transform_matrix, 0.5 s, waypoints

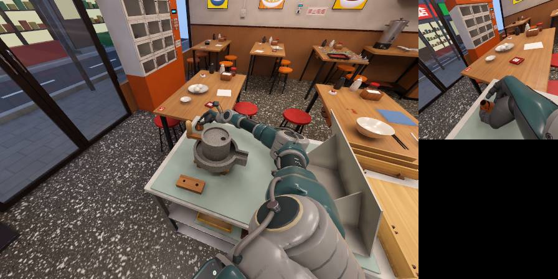R 666 -487 869, 54 60 -59, 74 -67 0, 17, tips 15 24 124, 16 69 125, 6 44 73, -10 40 65, -21 39 59. Base. Head -42 44. Camera 114 -61 1388, 53 -48 -70, -67 -74 0
matrix: 0.402 0.740 0.540 0.666 0.439 -0.673 0.595 -0.487 0.804 -0.002 -0.595 0.869; gripper: 0.017; thumb: 0.015 0.024 0.124; index: 0.016 0.069 0.125; middle: 0.006 0.044 0.073; ring: -0.010 0.040 0.065; little: -0.021 0.039 0.059
base: 0.000 0.000 0.000
head: -0.734 0.766

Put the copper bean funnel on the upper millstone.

matrix: 0.401 0.739 0.541 0.671 0.439 -0.674 0.594 -0.481 0.804 -0.001 -0.595 0.863; gripper: 0.022; thumb: 0.015 0.021 0.125; index: 0.015 0.072 0.126; middle: 0.006 0.044 0.074; ring: -0.010 0.040 0.066; little: -0.021 0.039 0.060
